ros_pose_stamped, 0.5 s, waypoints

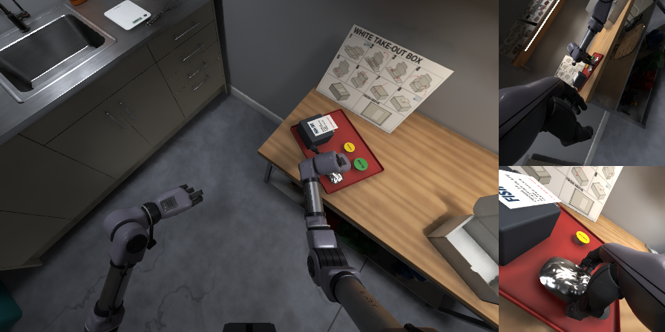R 521 -355 19, 1 -2 -100, 42 -91 2, 67, tips 14 4 125, 24 85 126, 5 86 125, -11 40 59, -27 38 54. L 354 198 143, 43 -14 -89, -30 91 -29, 31, tips 15 -24 124, 22 -69 125, 5 -70 125, -11 -40 66, -27 -38 59. Base. Head 0 69. Camera 216 0 808, 36 0 -93, 0 -100 0
right_pose: {position: {x: 0.5207, y: -0.3550, z: 0.0187}, orientation: {x: 0.976, y: 0.217, z: 0.004, w: 0.009}}
right_gripper: {position: 0.0665}
right_thumb: {thumb_x: 0.0144, thumb_y: 0.0039, thumb_z: 0.1245}
right_index: {index_x: 0.0240, index_y: 0.0850, index_z: 0.1257}
right_middle: {middle_x: 0.0050, middle_y: 0.0858, middle_z: 0.1254}
right_ring: {ring_x: -0.0115, ring_y: 0.0404, ring_z: 0.0588}
right_little: {little_x: -0.0272, little_y: 0.0376, little_z: 0.0537}
left_pose: {position: {x: 0.3540, y: 0.1981, z: 0.1425}, orientation: {x: -0.183, y: 0.955, z: -0.113, w: 0.206}}
left_gripper: {position: 0.0309}
left_thumb: {thumb_x: 0.0150, thumb_y: -0.0239, thumb_z: 0.1241}
left_index: {index_x: 0.0225, index_y: -0.0694, index_z: 0.1248}
left_middle: {middle_x: 0.0050, middle_y: -0.0703, middle_z: 0.1250}
left_ring: {ring_x: -0.0113, ring_y: -0.0400, ring_z: 0.0664}
left_little: {little_x: -0.0270, little_y: -0.0376, little_z: 0.0592}
base: {forward: 0.0000, left: 0.0000, turn_left: 0.000}
head: {pan: 0.000, tilt: 1.198}

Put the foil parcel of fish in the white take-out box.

right_pose: {position: {x: 0.5170, y: -0.3530, z: 0.0673}, orientation: {x: 0.965, y: 0.262, z: 0.007, w: 0.017}}
right_gripper: {position: 0.0513}
right_thumb: {thumb_x: 0.0165, thumb_y: 0.0269, thumb_z: 0.1234}
right_index: {index_x: 0.0231, index_y: 0.0754, index_z: 0.1255}
right_middle: {middle_x: 0.0050, middle_y: 0.0746, middle_z: 0.1234}
right_ring: {ring_x: -0.0115, ring_y: 0.0414, ring_z: 0.0567}
right_little: {little_x: -0.0271, little_y: 0.0385, little_z: 0.0522}
left_pose: {position: {x: 0.3540, y: 0.1975, z: 0.1425}, orientation: {x: -0.183, y: 0.955, z: -0.113, w: 0.206}}
left_gripper: {position: 0.0310}
left_thumb: {thumb_x: 0.0151, thumb_y: -0.0233, thumb_z: 0.1239}
left_index: {index_x: 0.0222, index_y: -0.0695, index_z: 0.1248}
left_middle: {middle_x: 0.0050, middle_y: -0.0706, middle_z: 0.1250}
left_ring: {ring_x: -0.0116, ring_y: -0.0403, ring_z: 0.0669}
left_little: {little_x: -0.0271, little_y: -0.0375, little_z: 0.0593}
base: {forward: -0.0001, left: -0.0001, turn_left: 0.001}
head: {pan: 0.003, tilt: 1.199}
